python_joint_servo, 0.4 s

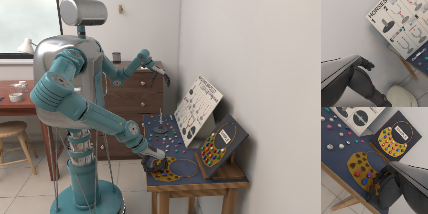R joints 68 87 -100 110 32 -24 60, 409 -445 4, 0 0 -100, 100 3 0, 6, tips 18 32 106, 18 61 109, 6 44 67. L joints 30 34 -10 126 30 -101 27, 479 279 158, 0 0 -100, -100 0 0, 96, tips 15 12 123, 21 -106 124, 4 -106 125. Torso joints 300. Base. Camera 360 -1212 581, 8 93 -36, 100 -8 2
right.servo_j([1.180, 1.527, -1.754, 1.911, 0.559, -0.421, 1.045])
right.gripper.move(0.006)
right.move_thumb(0.018, 0.032, 0.106)
right.move_index(0.018, 0.061, 0.109)
right.move_middle(0.006, 0.044, 0.067)
left.servo_j([0.520, 0.598, -0.168, 2.198, 0.527, -1.762, 0.467])
left.gripper.move(0.096)
left.move_thumb(0.015, 0.012, 0.123)
left.move_index(0.021, -0.106, 0.124)
left.move_middle(0.004, -0.106, 0.125)
torso.move(0.300)
base.move(0.000, 0.000, 0.000)

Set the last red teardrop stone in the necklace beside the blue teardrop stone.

right.servo_j([1.177, 1.524, -1.755, 1.907, 0.551, -0.418, 1.053])
right.gripper.move(0.002)
right.move_thumb(0.017, 0.034, 0.105)
right.move_index(0.018, 0.057, 0.107)
right.move_middle(0.006, 0.044, 0.066)
